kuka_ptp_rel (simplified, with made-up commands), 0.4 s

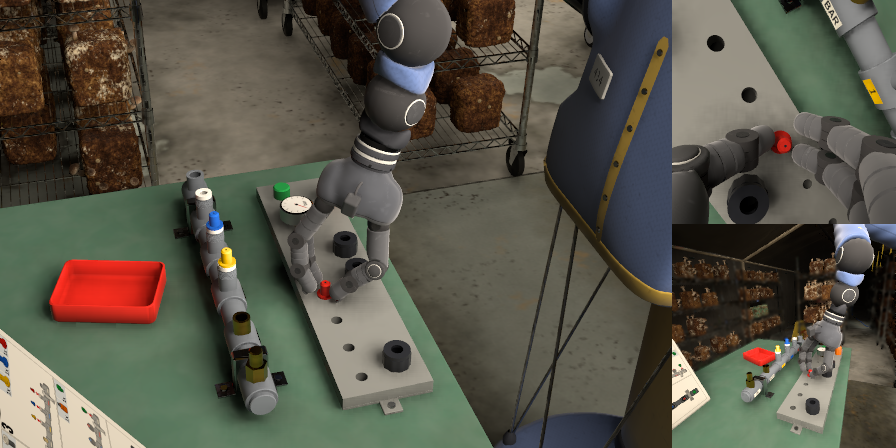R joints 126 11 -119 134 -56 -9 -119, 577 59 28, 36 11 -93, 80 -55 24, 15, tips 0 -20 176, 15 18 178, -15 19 178. Torso joints 570. Camera 832 1075 862, -21 -79 -58, -97 25 1

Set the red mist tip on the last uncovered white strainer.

GRIP(4.0)
SET_thumb({thumb_x 0.0, thumb_y 6.5, thumb_z -0.2})
SET_index({index_x 0.0, index_y -5.4, index_z -0.1})
SET_middle({middle_x 0.0, middle_y -6.4, middle_z 0.4})
